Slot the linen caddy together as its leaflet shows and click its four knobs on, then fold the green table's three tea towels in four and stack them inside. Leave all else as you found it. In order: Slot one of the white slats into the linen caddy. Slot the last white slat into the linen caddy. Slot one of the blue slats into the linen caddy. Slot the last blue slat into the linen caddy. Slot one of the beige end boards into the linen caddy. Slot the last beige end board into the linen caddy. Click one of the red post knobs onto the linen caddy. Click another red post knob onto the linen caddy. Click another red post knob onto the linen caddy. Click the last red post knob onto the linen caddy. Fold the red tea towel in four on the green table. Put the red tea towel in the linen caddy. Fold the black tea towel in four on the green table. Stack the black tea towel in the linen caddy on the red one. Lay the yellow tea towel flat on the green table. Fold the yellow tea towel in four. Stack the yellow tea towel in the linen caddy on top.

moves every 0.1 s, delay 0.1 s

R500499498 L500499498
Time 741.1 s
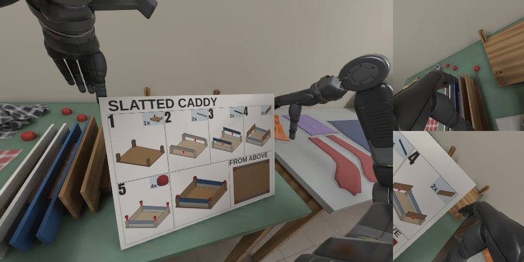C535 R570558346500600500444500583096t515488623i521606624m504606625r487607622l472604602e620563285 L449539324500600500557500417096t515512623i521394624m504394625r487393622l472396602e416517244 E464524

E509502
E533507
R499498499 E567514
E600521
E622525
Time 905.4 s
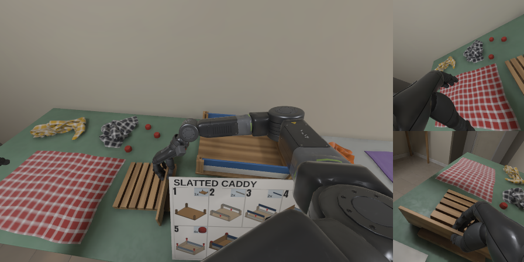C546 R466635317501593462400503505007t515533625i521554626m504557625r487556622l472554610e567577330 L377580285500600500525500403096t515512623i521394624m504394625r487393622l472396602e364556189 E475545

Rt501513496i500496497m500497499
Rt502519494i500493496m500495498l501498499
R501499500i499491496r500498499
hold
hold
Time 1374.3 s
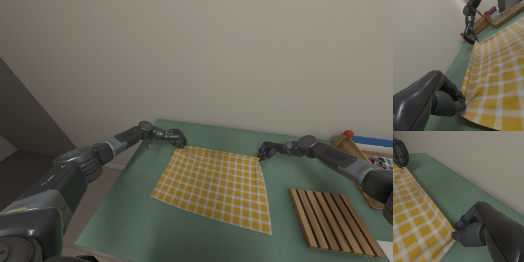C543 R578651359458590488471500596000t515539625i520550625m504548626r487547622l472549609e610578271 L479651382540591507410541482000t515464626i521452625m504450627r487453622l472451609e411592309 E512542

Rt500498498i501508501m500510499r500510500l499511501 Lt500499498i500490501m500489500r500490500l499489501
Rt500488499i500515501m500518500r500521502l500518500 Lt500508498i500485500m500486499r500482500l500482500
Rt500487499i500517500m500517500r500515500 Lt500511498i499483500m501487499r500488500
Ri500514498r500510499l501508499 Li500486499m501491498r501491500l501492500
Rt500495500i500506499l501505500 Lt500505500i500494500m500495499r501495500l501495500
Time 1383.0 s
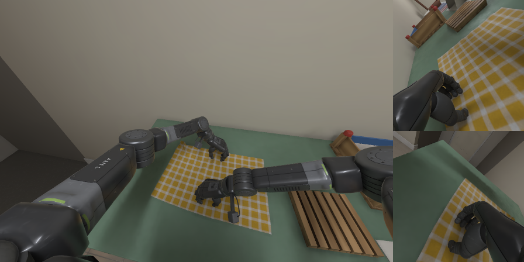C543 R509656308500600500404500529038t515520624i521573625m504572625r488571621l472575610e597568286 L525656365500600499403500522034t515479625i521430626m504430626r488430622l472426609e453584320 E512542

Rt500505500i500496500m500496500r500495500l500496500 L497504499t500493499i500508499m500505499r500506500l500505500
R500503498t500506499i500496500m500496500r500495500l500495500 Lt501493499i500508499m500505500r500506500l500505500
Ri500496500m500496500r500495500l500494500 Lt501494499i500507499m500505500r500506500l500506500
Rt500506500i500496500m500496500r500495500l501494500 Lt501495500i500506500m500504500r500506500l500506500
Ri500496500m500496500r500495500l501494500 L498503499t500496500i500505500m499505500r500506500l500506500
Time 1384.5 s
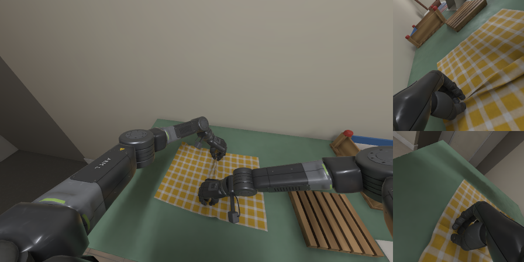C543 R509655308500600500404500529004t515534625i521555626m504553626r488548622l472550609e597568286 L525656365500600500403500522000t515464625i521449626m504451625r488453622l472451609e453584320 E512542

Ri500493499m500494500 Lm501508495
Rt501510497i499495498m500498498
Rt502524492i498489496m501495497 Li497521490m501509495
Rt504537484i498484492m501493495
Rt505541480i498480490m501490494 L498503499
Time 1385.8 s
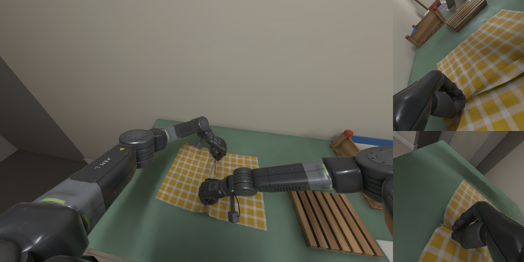C543 R509655308500600501404500529000t515538625i521553626m504552626r488547622l472549609e597568286 L525655364500600499403500523000t514460624i521449626m504450625r488453622l472451609e453584320 E512542

R500490498t503527488i498485494 L498490499t504475489i498516493m501506497
R500484498t502525489i497487494m500492496 L499483499501500500500t503477491i499515494
R501479498t503522491i496489495 L500479499t502479492i497513495m500505498
R501477498499499500500t504518493m501496498 L500477498t502480492i494511495
R501476498i499488495 L501477497t502481492
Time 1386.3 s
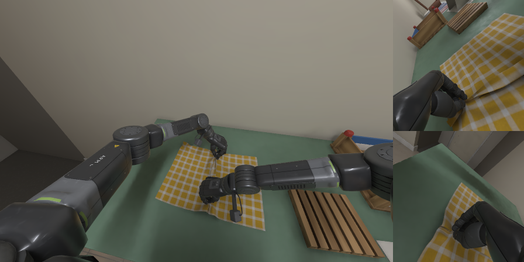C543 R509651307500600500404500530000t513542624i521553626m503548624r488547622l472549609e599564284 L525651364500600500403500522000t516460624i526450626m505450625r488453622l472451609e449581320 E512542

R501477498t504515494m501497499 L501477498t503482493
R502477498i498489496 L501477499
R503478498e504481497 L501477498e497485504
R503478498t503513495e503481497 L502477498t503483494
R503478498e504482496 L502478498i496511496
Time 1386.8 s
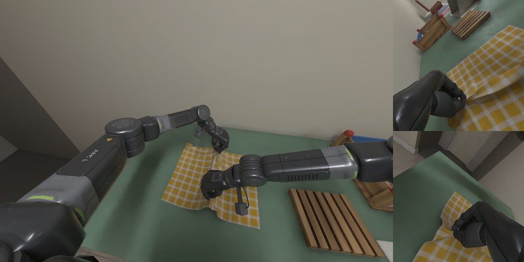C543 R510638307500600499404500529000t514544623i522553626m504549625r488547622l472549609e601554284 L526638363500600500403500522000t514460624i523449626m504450625r488453622l472451609e446574322 E512542

R504477497e506483494 L503478497
R506478497e506485493 L504478498
R506479497500499500500e508486492 L506478497
R507479497e508487491 L507477497
R508479497e509488490 L507478496
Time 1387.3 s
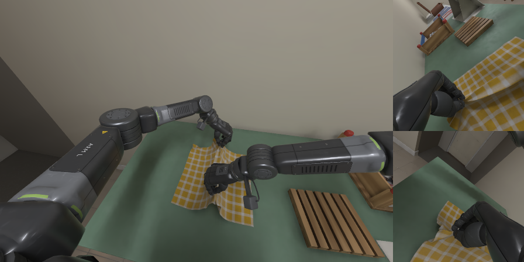C543 R513626306500600500404500528000t514545623i522553626m504549625r488547622l472549609e604545280 L528627363500600500403500522000t514460624i520448626m503450625r488453622l472451609e445568324 E512542

R508479496e510490489 L507478497
R508479496e509490489 L507479497
R508480496e509492489 L507479497t503484494
R508479497e510492488 L508479496
R509479497500499500500e509494488 L508479496
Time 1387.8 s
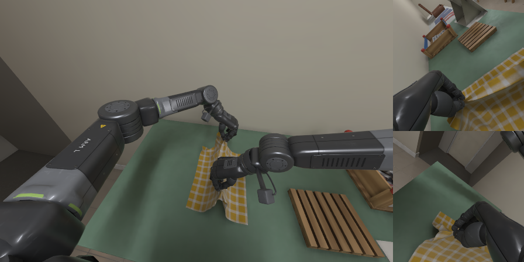C543 R518616305500600500404500528000t514545623i522553626m504549625r488547622l472549609e609539274 L532616362500600500403500522000t513460624i520448626m503450625r488453622l472451609e447562324 E512542

R509480497e511495487 L508479497
R510480497e509494487 L508479497
R509480497 L508480497
R509480496 L508480497
R509479497 L509478497
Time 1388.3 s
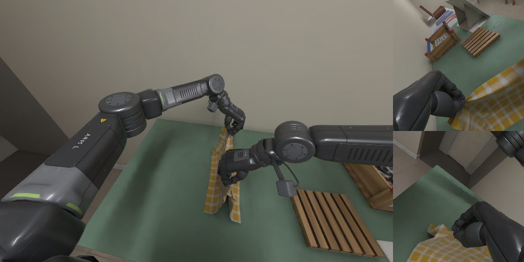C543 R523605303500600500404500527000t514545623i522553626m504549625r488547622l472549609e614536267 L536606360500600500403500522000t513460624i520448626m503450625r488453622l472451609e450556324 E512542

R510480497 L509480497
R510480497500499500500 L510480497
R511481497 L509480496
R511481497 L510480496
R511481497 L510480497501500500500
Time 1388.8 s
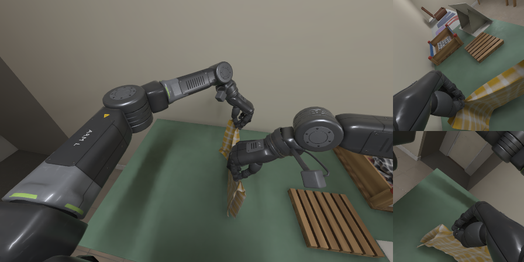C543 R528596302500600500404500526000t514545623i522553626m504549625r488547622l472549609e619535260 L541596359500600500403500522000t513460624i520448626m503450625r488453622l472451609e456551323 E512542

R510482497e504495489 L509482496
R509485497499499500500 L508485496
R507488497 L506487497
R504491498 L504491498
R501495499 L501495499
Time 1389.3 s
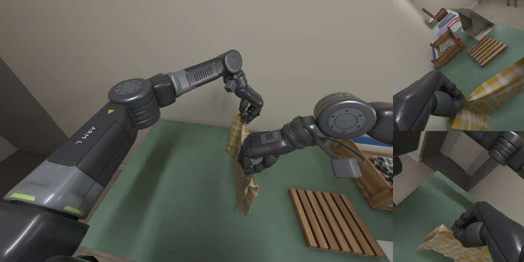C543 R534587301499600499403500525000t514545623i522553626m504549625r488547622l472549609e622533254 L547587358500600501403499522000t513460624i520448626m503450625r488453622l472451609e461547322 E512542

hold
R498499499
hold
hold
hold
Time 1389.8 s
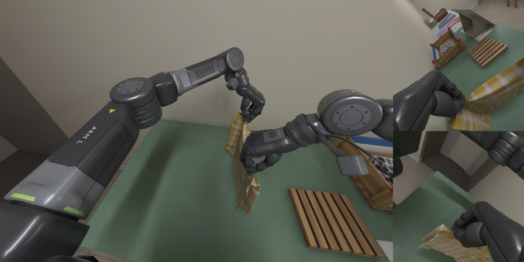C543 R535586301500600499403500525000t514545623i522553626m504549625r488547622l472549609e622533253 L548586358499600501403499522000t513460624i520448626m503450625r488453622l472451609e462547322 E512542

hold
hold
R498499499
hold
hold
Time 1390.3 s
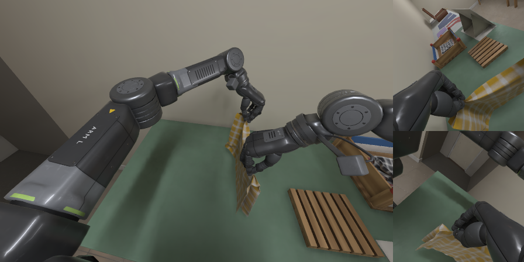C543 R535586301499600499403500525000t514545623i522553626m504549625r488547622l472549609e622533253 L548586358499600501403499522000t513460624i520448626m503450625r488453622l472451609e462547322 E512542

hold
hold
hold
hold
hold
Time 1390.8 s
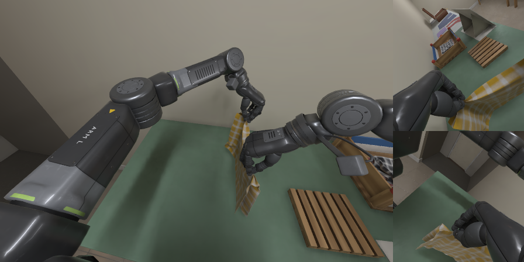C543 R535586301500600499403500525000t514545623i522553626m504549625r488547622l472549609e622533253 L548586358499600501403499522000t513460624i520448626m503450625r488453622l472451609e462547322 E512542

hold
hold
hold
hold
hold
hold
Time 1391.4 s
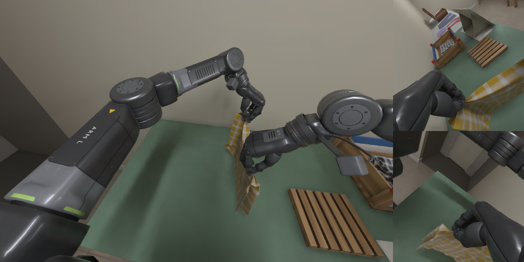C543 R535586301500600499403500525000t514545623i522553626m504549625r488547622l472549609e622533253 L548586358499600501403499522000t513460624i520448626m503450625r488453622l472451609e462547322 E512542

hold
R498502499 L498502499
R498506499 L498505499
R498510499 L497510500
R497513499 L497513500
R496516500 L496516499e495507501
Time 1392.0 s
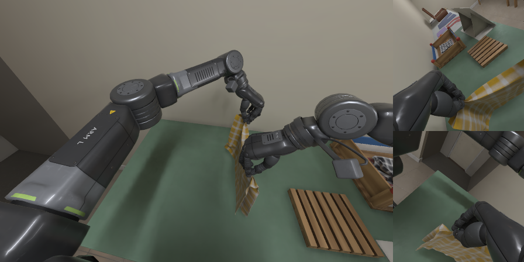C543 R535588301500600499403500525000t514545623i522553626m504549625r488547622l472549609e622534254 L547588358500600501403499522000t513460624i520448626m503450625r488453622l472451609e462548322 E512542

R495518500 L495517499e496506502
R493518500 L493518500
R492517500 L492518501
R490515501501500499500e492498512 L489515501500500499500
R487514501e492497513 L487513502
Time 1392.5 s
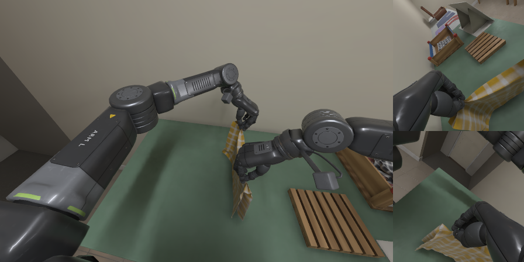C543 R533597301500600499403500525000t514545623i522553626m504549625r488547622l472549609e621537258 L545597358499600501403499522000t513460624i520448626m503450625r488453622l472451609e459552323 E512542

R484511502500500498500 L484511502500499499500
R483510502 L482510503500499499500
R481508503 L481508503
R482508503500500499500 L482508502499500498500
R482509502500500498500 L482508502
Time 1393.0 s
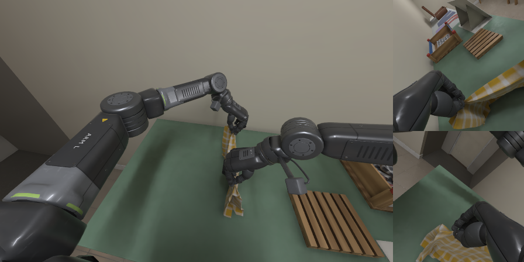C543 R525605303502600499403502525000t514545623i522553626m504549625r488547622l472549609e615536266 L538605360501600500402501521000t513460624i520448626m503450625r488453622l472451609e451557324 E512542

R482509502 L482509502
R482508503500501499500e482496517 L482508503500499499500
R482508503500501498500 L482508503500499498500
R482508502500500498500 L482508503
R482508502500500498500 L482508502500500498500
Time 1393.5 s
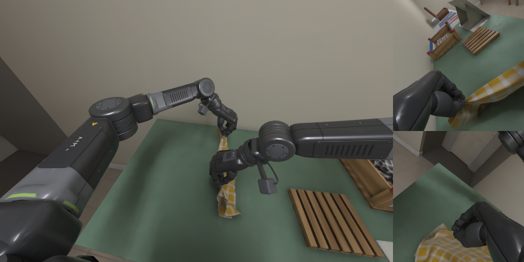C543 R516610305505600498404505526000t514545623i522553626m504549625r488547622l472549609e606535276 L529610362504600500402504520000t513460624i520448626m503450625r488453622l472451609e442561324 E512542

R482508503 L482507503e486504499
R482509503500500499500 L482508503499499498500e487504499
R483509502500500498500 L483509502
R484509502 L483510502500500499500
R484510502499500498500 L484510502500500499500
